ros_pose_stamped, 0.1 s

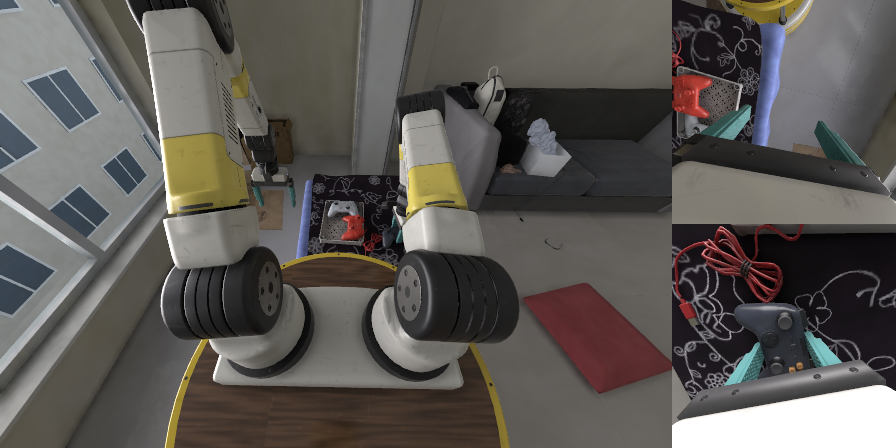R 600 -265 45, 1 0 -100, 99 15 1, 69. L 566 233 260, 0 0 -100, 0 100 0, 110. Camera -56 1 840, 67 1 -75, 2 -100 0
right_pose: {position: {x: 0.6003, y: -0.2651, z: 0.0454}, orientation: {x: 0.654, y: 0.757, z: 0.002, w: 0.004}}
right_gripper: {position: 0.0686}
left_pose: {position: {x: 0.5662, y: 0.2331, z: 0.2604}, orientation: {x: 0.000, y: -1.000, z: 0.000, w: 0.001}}
left_gripper: {position: 0.1100}

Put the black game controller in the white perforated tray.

right_pose: {position: {x: 0.6004, y: -0.2653, z: 0.0665}, orientation: {x: 0.649, y: 0.761, z: 0.004, w: 0.003}}
right_gripper: {position: 0.0588}
left_pose: {position: {x: 0.5661, y: 0.2332, z: 0.2605}, orientation: {x: 0.000, y: -1.000, z: 0.000, w: 0.000}}
